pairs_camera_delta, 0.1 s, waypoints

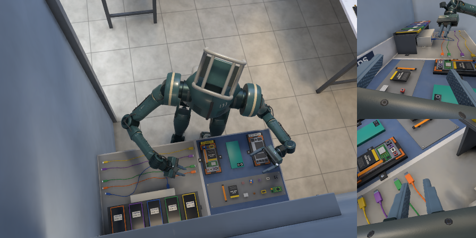R 27 301 1565, 70 37 61, -21 92 -32, 24. L 447 247 1544, -90 42 -12, -41 -70 59, 110. Base. Camera 2515, 5 -33 -94

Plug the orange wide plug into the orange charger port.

R: position x=+10 y=+5 z=+21 rotation rx=+0.6 ry=-4.8 rz=-12.1 | L: position x=+0 y=+0 z=+0 | base forward=+0 left=+0 turn_left=+0.0
